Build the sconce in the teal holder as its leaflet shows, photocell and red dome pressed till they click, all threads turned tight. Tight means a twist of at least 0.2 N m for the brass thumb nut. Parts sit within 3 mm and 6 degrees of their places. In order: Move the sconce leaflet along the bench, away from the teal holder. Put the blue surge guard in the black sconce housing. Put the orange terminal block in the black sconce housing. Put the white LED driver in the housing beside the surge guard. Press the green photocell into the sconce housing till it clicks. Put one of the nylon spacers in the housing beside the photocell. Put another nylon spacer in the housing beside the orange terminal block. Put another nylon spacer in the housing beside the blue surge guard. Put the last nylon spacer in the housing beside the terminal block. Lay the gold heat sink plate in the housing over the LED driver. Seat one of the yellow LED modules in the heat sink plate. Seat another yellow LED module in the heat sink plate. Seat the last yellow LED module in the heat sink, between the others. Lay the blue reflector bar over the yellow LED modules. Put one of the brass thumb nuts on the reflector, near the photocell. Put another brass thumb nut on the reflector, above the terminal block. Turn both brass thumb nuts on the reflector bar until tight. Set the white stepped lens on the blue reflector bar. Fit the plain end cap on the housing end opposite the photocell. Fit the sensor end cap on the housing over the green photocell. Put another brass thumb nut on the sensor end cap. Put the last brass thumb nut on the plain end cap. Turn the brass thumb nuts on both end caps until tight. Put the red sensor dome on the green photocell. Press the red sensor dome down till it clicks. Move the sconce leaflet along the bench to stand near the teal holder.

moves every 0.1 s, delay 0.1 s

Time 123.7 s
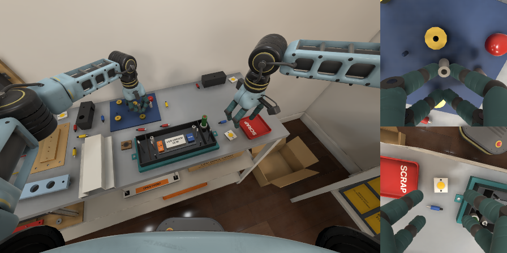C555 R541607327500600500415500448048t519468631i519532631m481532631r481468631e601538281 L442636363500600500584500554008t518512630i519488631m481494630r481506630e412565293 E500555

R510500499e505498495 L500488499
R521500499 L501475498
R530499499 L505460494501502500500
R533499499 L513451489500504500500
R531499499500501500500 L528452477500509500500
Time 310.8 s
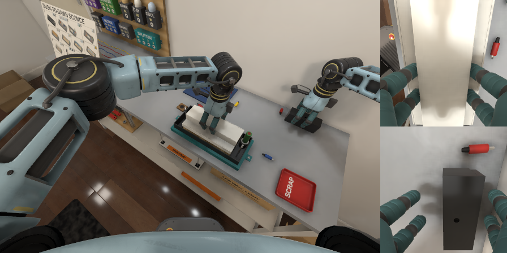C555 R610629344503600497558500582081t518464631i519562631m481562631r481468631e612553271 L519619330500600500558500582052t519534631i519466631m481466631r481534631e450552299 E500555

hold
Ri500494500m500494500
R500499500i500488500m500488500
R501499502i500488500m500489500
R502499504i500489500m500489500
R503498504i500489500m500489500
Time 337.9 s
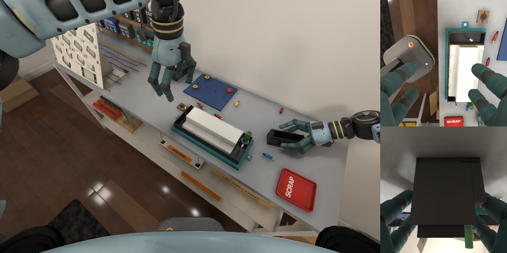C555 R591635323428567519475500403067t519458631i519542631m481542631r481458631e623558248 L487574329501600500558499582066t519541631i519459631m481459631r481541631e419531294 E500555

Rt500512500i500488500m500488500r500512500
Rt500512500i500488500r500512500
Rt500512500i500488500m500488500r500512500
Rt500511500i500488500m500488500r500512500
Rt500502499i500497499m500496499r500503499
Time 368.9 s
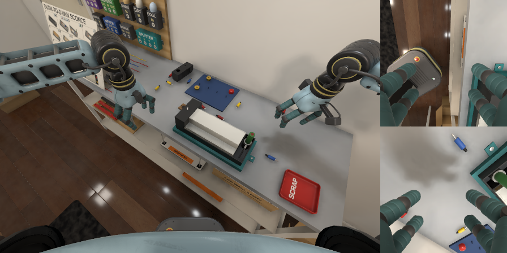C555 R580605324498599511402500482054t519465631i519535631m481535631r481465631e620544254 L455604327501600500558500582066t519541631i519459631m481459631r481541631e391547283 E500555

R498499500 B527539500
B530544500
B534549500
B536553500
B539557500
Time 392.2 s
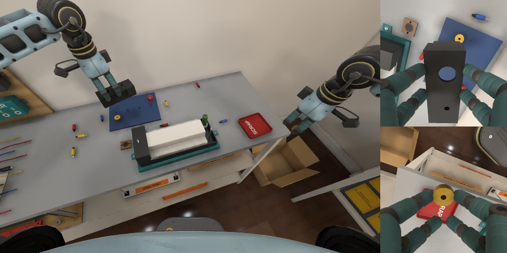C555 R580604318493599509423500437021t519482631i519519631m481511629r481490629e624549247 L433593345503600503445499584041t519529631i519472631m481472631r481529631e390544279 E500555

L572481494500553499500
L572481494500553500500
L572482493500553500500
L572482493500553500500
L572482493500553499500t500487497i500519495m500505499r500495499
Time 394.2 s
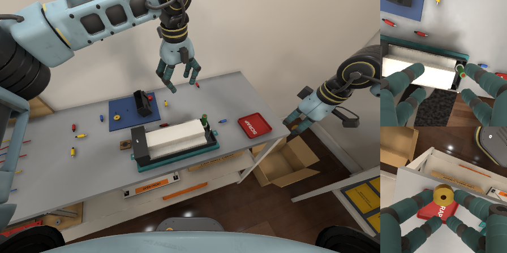C555 R579605318493599509423500437021t519482631i519519631m481511629r481490629e623549247 L488582342502600507585494552051t519534631i519467631m481467631r481533631e422538297 E500555

L439530509524503500500
L439531510524503500500
L438532510525503500500
L439533510525503500500
L441534510524503500500
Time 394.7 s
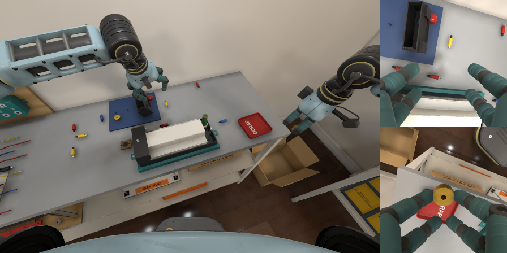C555 R580604318493599509423500437021t519482631i519519631m481511629r481490629e623549247 L462596348504591542587477543057t519537631i519463631m481463631r481537631e395546284 E500555

L451538510520503500500
L462541511515503500500
L478541510509502500500
L488535510505500500500e499510499
L496523506e503506504
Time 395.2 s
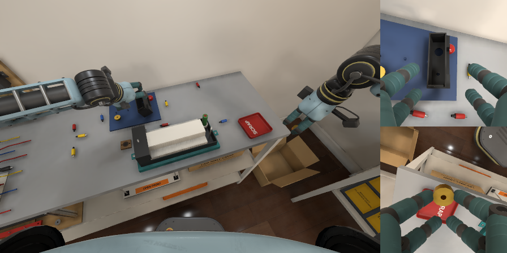C555 R580604318493599509423500437021t519482631i519519631m481511629r481490629e624549248 L443612354506576564589466531058t519537631i519463631m481463631r481537631e382555270 E500555

hold
hold
L500500499500500500500
hold
hold
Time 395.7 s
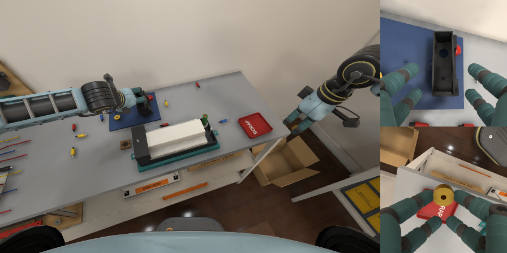C555 R580604318493599509423500437021t519482631i519519631m481511629r481490629e624549248 L442617355506575566589466531058t519537631i519463631m481463631r481537631e382557271 E500555

L501506505
L503513511501499500500
L504519516
L504520518501499499500
L502520518
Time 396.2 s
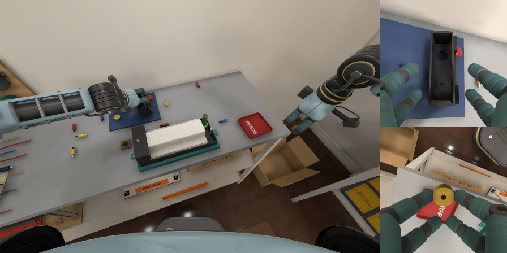C555 R580604318493599509423500437021t519482631i519519631m481511629r481490629e624549248 L443622359506575566588466531058t519537631i519463631m481463631r481537631e385558274 E500555

L501520517
L500518514
L499515511
L499509506
L499504502
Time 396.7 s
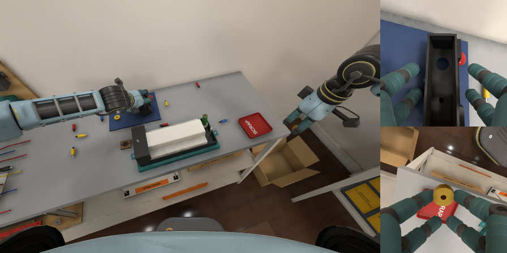C555 R580604318493599509423500437021t519482631i519519631m481511629r481490629e624549247 L444630366506575566588465532058t519537631i519463631m481463631r481537631e389562278 E500555

hold
Rt500504499i500492497
hold
hold
hold
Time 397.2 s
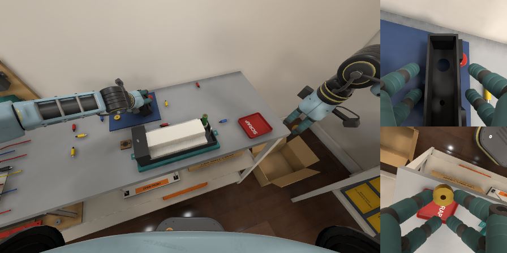C555 R580604318493599509423500437021t519481631i519518631m481511629r481490629e624549247 L443630367506575566588465532058t519537631i519463631m481463631r481537631e390562279 E500555

hold
L499500499
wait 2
Lt500488500i500512500m500512500r500488500
L499500499
Lt500488500i500512500m500512500r500488500
Lt500498499i500503499m500503499r500497499
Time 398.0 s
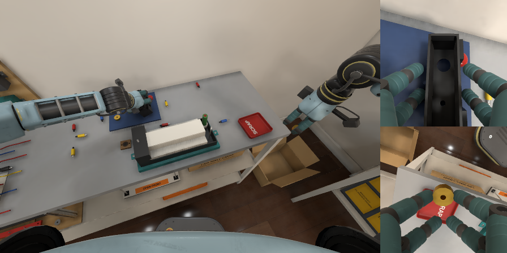C555 R580604318493599509423500437021t519481631i519518631m481511629r481490629e624549247 L443631367506575566588465532042t519528631i519470631m481471631r481530631e390563279 E500555

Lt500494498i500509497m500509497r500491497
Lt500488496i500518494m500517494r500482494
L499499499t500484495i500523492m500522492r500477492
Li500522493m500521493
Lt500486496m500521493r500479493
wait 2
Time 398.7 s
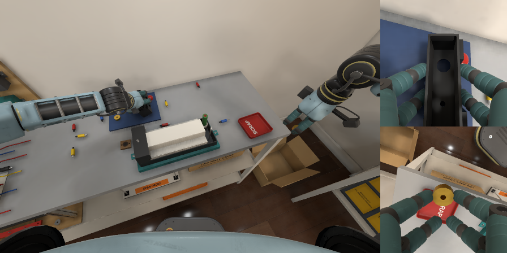C555 R580604318493599509423500437021t519481631i519518631m481511629r481490629e624549247 L443631366506575566588465532033t519524630i519475630m481475630r481524630e390563278 E500555

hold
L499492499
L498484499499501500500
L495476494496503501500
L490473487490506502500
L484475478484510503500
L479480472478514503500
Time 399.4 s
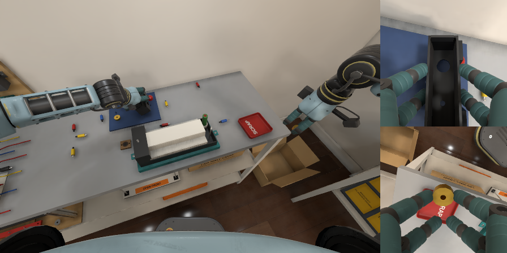C555 R580604318493599509423500437021t519481631i519518631m481511629r481490629e624549247 L441625365507577563589467531033t519524630i519475630m481475630r481524630e387559277 E500555

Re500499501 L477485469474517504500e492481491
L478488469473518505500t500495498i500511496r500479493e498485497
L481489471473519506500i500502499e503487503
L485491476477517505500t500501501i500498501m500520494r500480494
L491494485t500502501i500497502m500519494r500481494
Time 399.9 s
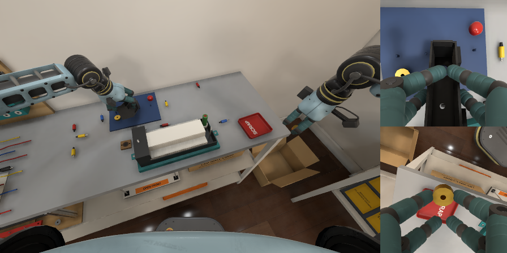C555 R580605318493599509423500437021t519481631i519518631m481511629r481490629e624550248 L433619352512594531597482518000t519511626i519495624m481475630r481524630e384552273 E500555

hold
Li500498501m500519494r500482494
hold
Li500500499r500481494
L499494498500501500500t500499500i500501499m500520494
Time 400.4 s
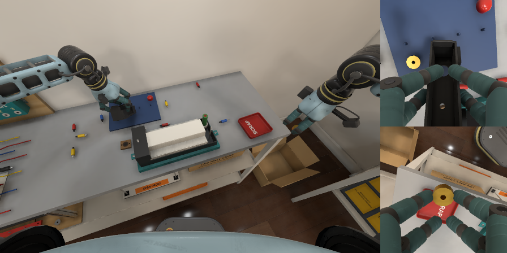C555 R580604318493599509423500437021t519481631i519518631m481511629r481490629e624550247 L431617349512598518598486511005t519513627i519492626m481475630r481524630e385551274 E500555

L499487497499502501500r500480493
L496483493496506502500
L493485488491510505500r500481494
L491490484488514507500t500501500i500499501m500519494r500482494
L490495482486516508500
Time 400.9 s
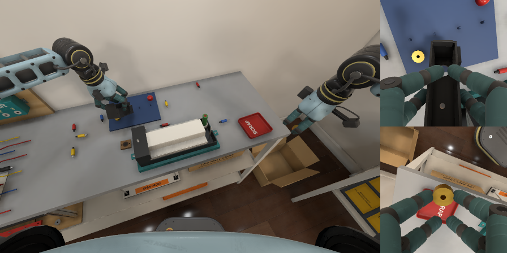C555 R580604318493599509423500437021t519481631i519518631m481511629r481490629e624550248 L429613346509599511599490504003t519512627i519493625m481475631r481524630e385549274 E500555

L490497481486516508500m500518494
L490498481486516508500
L490499481486516508500i500501500m500520494r500481494
L489499481486517508500t500499500i500502499m500520493r500480493
L490500480486517508500m500521493
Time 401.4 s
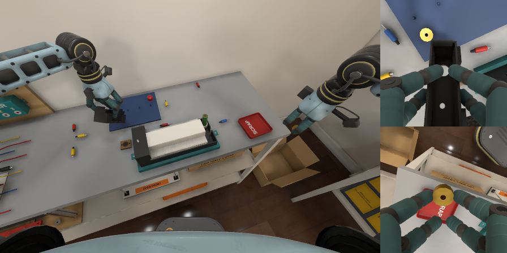C555 R580604318493599509423500437021t519481631i519518631m481511629r481490629e624550247 L424612338498599490598500481005t519513627i519492626m481475631r481524630e387548277 E500555

L490500480486517508500i500501499m500520493
L490501479486516508500i500499500m500519494r500481494
L490503479486516508500t500501500r500482494
L490505479486516508500i500498501m500518494
L490507479486517508500r500483495
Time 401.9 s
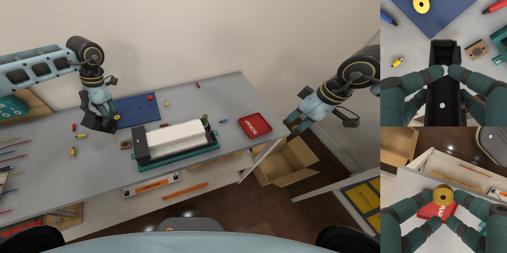C555 R580604318493599509423500437021t519481631i519518631m481511629r481490629e624550247 L420613329482595473590505457004t519513627i519493625m481475631r481524630e390548279 E500555

L490510479486517508500r500482494
L490512478486516509500t500499500i500501500m500520494r500481494
L490514477486516508500i500502499m500521493r500480493
L490515477486516508500e507504507
L491515479487515507500i500501500m500520494r500481494e507502506
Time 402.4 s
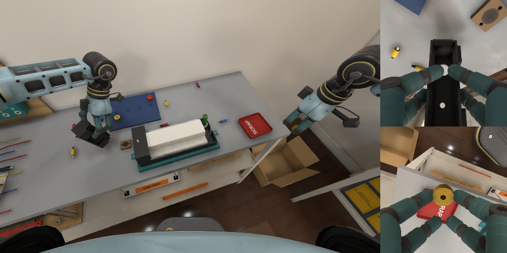C555 R580604318493599509423500437021t519481631i519518631m481511629r481490629e624550247 L415618320463585461576504436003t519512627i519493626m481475631r481524630e392549281 E500555

L492514481489514507500t500501500i500499500m500519494r500482494e507505507
L494510486492510505500m500518494e505506505
L497505491495506503500i500498501r500483495e503504503
Lr500482494e502502502
Lt500499500i500501500m500520494r500481494
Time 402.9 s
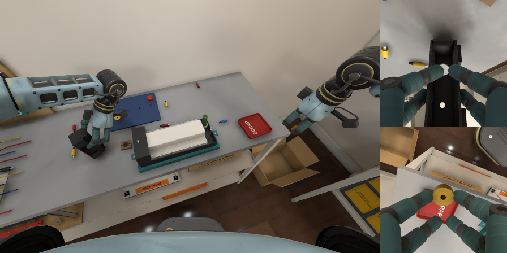C555 R580605318493599509423500437021t519481631i519518631m481511629r481490629e624550247 L412623314450576458565500424005t519513627i519492626m481475631r481525631e394552283 E500555

Li500502499m500520493r500480493
hold
Lt500501500i500500499m500519494r500481494
L500502499499500501500i500498500m500518494r500482494
L500504499499500502500i500498501
L500506499498500503500i500499501m500519494
L500506499498500503500t500498500i500502500m500521493r500479493
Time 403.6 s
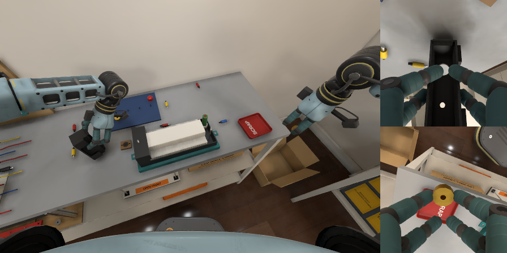C555 R580605318493599509423500437021t519481631i519518631m481511629r481490629e624550247 L412624314449575457565500424005t519513627i519492626m481475631r481524631e394552284 E500555

L500506499i500503499
L500506499499500501500
L500505499t500501500i500499500m500520494r500481494
L500505499t500502500i500497501m500518494r500483494
Lt500503501i500496502m500516495r500484495
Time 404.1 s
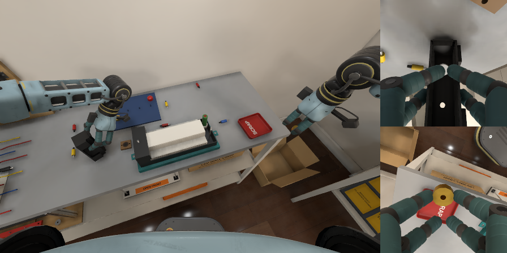C555 R580605318493599509423500437021t519481631i519518631m481511629r481490629e624550247 L412627314448572455565500424003t519512627i519493625m481475631r481524631e396554285 E500555

L500500499i500497501
Lt499500500i500500499m500518494r500482494
Lt500500499i500501499
Ri500493499 Lt500499500
Lt501500500
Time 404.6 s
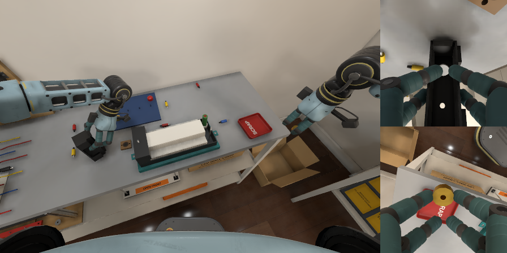C555 R580605318493599509423500437021t519481631i519518631m481511629r481490629e624550248 L412627314448572455565500424006t518513627i519491626m481475631r481524630e396554286 E500555

hold
L499500499
L499499499501500498500t500504501i500496502m500514496r500486496
L499499499504500496500t499515504i500483505m500500499r500501500
L499498499506500493500t499526504i500469506m500485501r500515501
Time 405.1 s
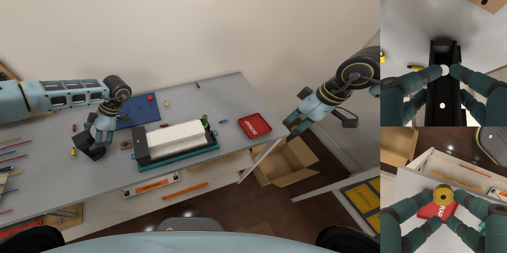C555 R580605318493599509423500437021t519481631i519519632m481511629r481490629e623550248 L412627314448573456565500424009t519515628i519489627m481475631r481525631e396554285 E500555

L499498499507500491500t500527502i500469503m500481500r500518500
L500497499506500493500t500517500i500476501m500482500r500518500
L500498499i500489500m500491500r500510500
Li500496500r500504500
hold
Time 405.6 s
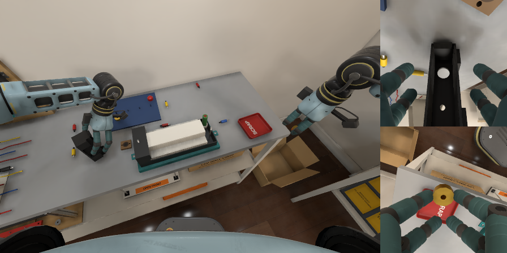C555 R580605318493599509423500437021t519481631i519519632m481511629r481490629e624550248 L413626314455581462565500424071t519544631i519456631m481456631r481544631e391552281 E500555

hold
hold
L501492499501500498500
L502484499503500496500
L503472499506498494500
L502464498510495492500
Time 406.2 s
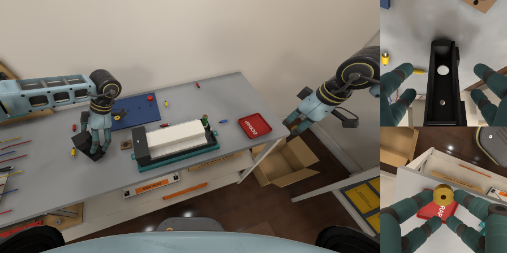C555 R580605318493599509423500437021t519481631i519519632m481511629r481490629e624550247 L413623314457583464565500424072t519544631i519456631m481456631r481544631e390552280 E500555

L499460497515489490500
L497462495519482488500
L495470494520472488500
L494479494520464489500
L494486495518459491500
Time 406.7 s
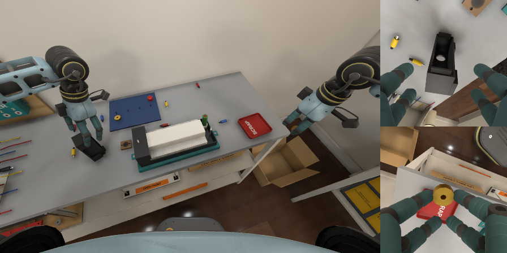C555 R580605318493599509423500437021t519481631i519519632m481511629r481490629e624550248 L413608313478595478581506442072t519544631i519456631m481456631r481544631e380547267 E500555

L494490496516457491500
L495493496514456491500
L495495495512455491500
Ri500492497 L495496495509455490500
L495497495507455490500
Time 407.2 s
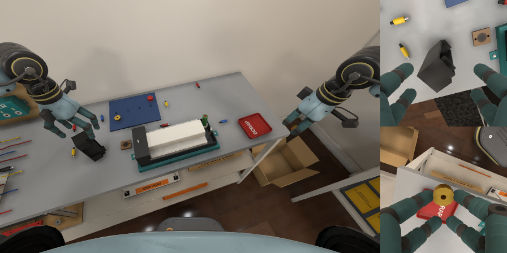C555 R580605318493599509423500437021t519481631i519519632m481511629r481490629e624550248 L411605312500600494600500504072t519544631i519456631m481456631r481544631e373550251 E500555

L496498496505455489500
L496499496504455488500
L496500496502455487500
L496500495501455486500
L496500495500455485500
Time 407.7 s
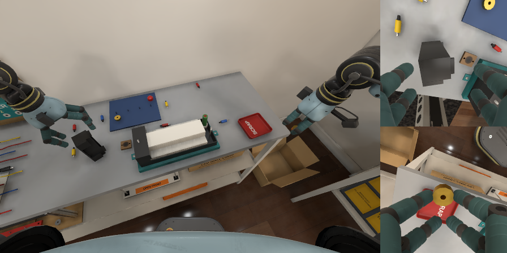C555 R580605318493599509423500437021t519481631i519518631m481511629r481490629e624550248 L410604311517598507574482565072t519544631i519456631m481456631r481544631e370553238 E500555

L496501495499456484500e501510471
L496502496498457482500e502511472
L496503496497457481500e502511471
L496504496495458479500e503510471
L496506495494459477500e505511473
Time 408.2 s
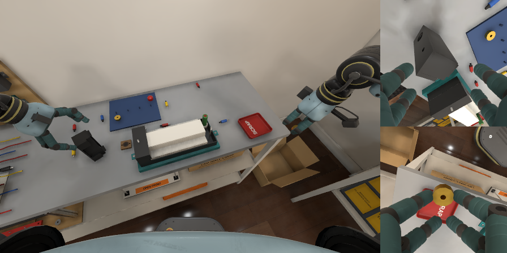C555 R580605318493599509423500437021t519481631i519518631m481511629r481490629e624550248 L409605310533592521514473595072t519544631i519456631m481456631r481544631e371557226 E500555

L496507495494461475500
L496508495494462474500
L495513495496465471500
L495519495499469469500
L495529495505477467500e513520471
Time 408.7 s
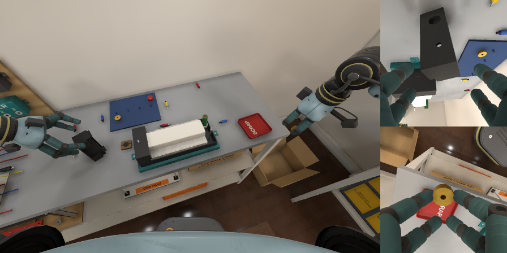C555 R580605318493599509423500437021t519481631i519518631m481511629r481490629e624550248 L407609309550578537452489587072t519544631i519456631m481456631r481544631e373561213 E500555

L496538496511486468500e513528480
L500542501514493474500e511534492
L505540506513497480500e508533503
L508532509509499488500e503523510
L508522509506500494500e496505515
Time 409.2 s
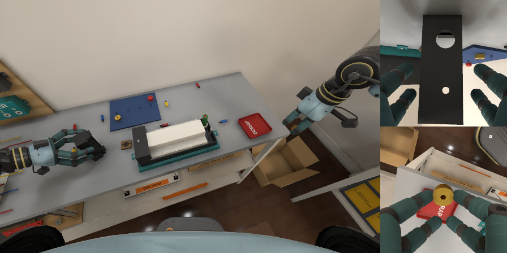C555 R580605319493599509423500437021t519481631i519518631m481511629r481490629e624550248 L408624310568547556436501577072t519544631i519456631m481456631r481544631e378572207 E500555

L506512505e494495512
L503505502
hold
hold
hold
Lt500494500i500505500m500506500r500494500
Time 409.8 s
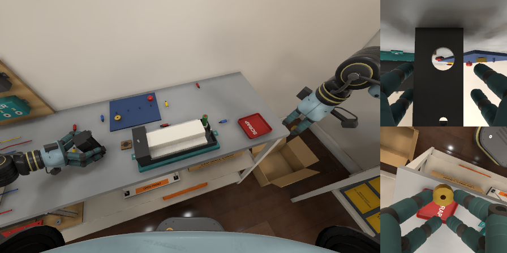C555 R580605318493599509423500437021t519481631i519518631m481511629r481490629e624550248 L410628312570543558436500577072t519544631i519456631m481456631r481544631e377573211 E500555

Lt500488500i500511500m500512500r500488500
Lt500488500i500511500m500512500r500488500
Lt500488500i500511500m500512500r500488500
Lt500488500i500512500m500512500r500488500
Lt500489500i500512500m500512500r500488500
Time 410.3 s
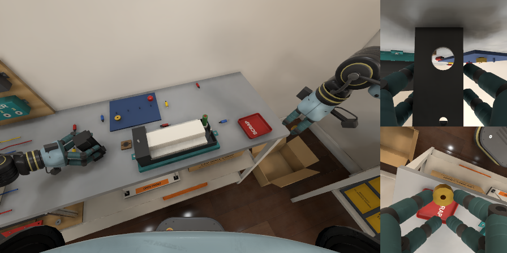C555 R580605318493599509423500437021t519481631i519518631m481511629r481490629e624550248 L410628312569543558436500577045t519529631i519468632m481469631r481531631e377573211 E500555

L500500499t500495500i500506500m500506500r500494500
Lt500498499i500502499m500502499r500498499
Lt500493498i500511497m500511497r500491497
Lt500488496i500519494m500519494r500482494
Lt500484495i500524492m500524492r500478492
hold
hold
Lr500479493
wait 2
L500492501497500503500e495487503
L499484504495501507500e491476508
L501478508491502511500e487464516
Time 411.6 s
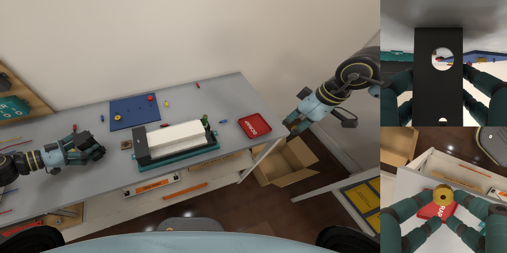C555 R580605318493599509423500437021t519481631i519518631m481511629r481490629e624550248 L409628312569544557436500577033t519523631i519474631m481475631r481524631e376572211 E500555

L504477512489504515500e487463523
L506480514487505517500
L507484516487506518500
L507488517487506518500
L507490518488507518500
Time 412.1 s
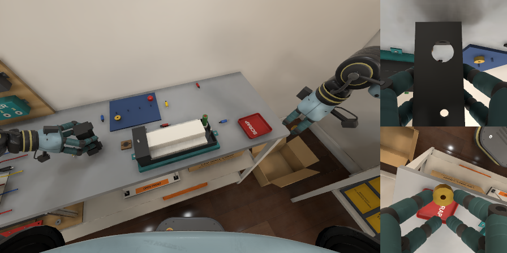C555 R580605318493599509423500437021t519481631i519518631m481511629r481490629e624550248 L410620317560566545440500580033t519523631i519474631m481475631r481524631e372559220 E500555

L508492520489507519500
L509494521489508519500
L510495522490509519500
L511496523491510519500
L512497523491511519500
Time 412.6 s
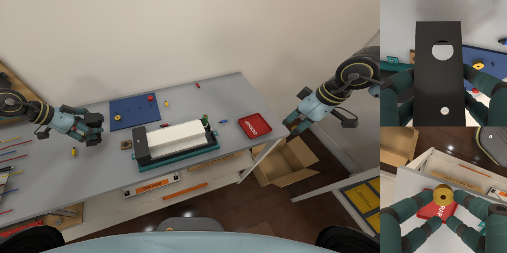C555 R580605318493599509423500437021t519481631i519518631m481511629r481490629e624550248 L413618325543586526450499587033t519523631i519474631m481475631r481524631e371555238 E500555

L512498523491511519500
L514499522492511519500
L516500522494512518500
L518501521495514518500
L520502520496515517500
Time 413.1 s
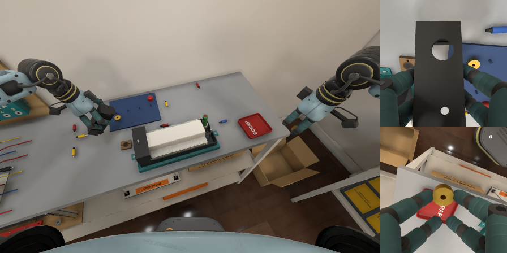C555 R580605318493599509423500437021t519481631i519518631m481511629r481490629e624550248 L418618334521597508465499594033t519523631i519474631m481475631r481524631e377551260 E500555

L521503519498516517500
L523504518498517516500
L523504518499517516500
L523504518499517516500
L524504518500518516500e537493532
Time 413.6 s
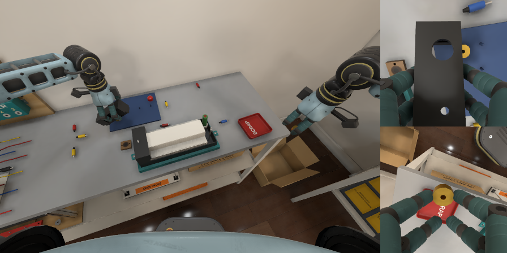C555 R580605318493599509423500437021t519481631i519518631m481511629r481490629e624550247 L426620343497600501489499599033t519523631i519474631m481475631r481524631e389549278 E500555

L525505517500518515500
L527505516501519514500
L529505514502519512500
L530505513503520511500
L531504512504521510500
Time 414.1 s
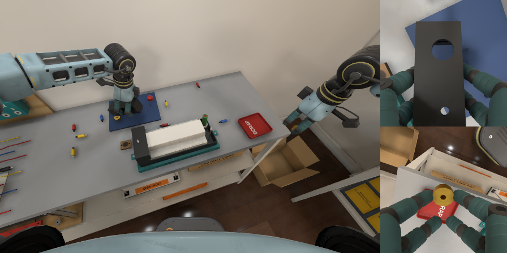C555 R580605318493599509423500437021t519481631i519518631m481511629r481490629e623550247 L437622351476597505516499599033t519523631i519474631m481475631r481524631e404547290 E500555

L531504512504521509500
L532504511504521509500
L533505511504522508500
L534504511504522507500
L535503510503523505500
